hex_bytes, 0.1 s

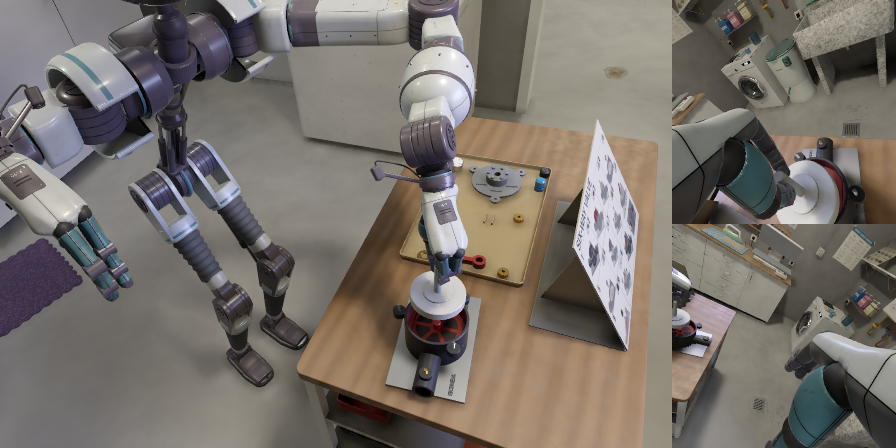R -408 502 489, 0 100 0, 77 0 -64, 119, tips 21 -14 152, 30 130 154, 6 130 155. L 106 785 653, -1 100 2, -26 -2 96, 2, tips 21 -42 153, 24 -72 154, 9 -55 78. Base. Camera 1795, -8 69 72, 99 12 0

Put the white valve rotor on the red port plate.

8008008008008008000008008008008008008008008008008297C2828800800800FFF800800800800800800800800800800800800
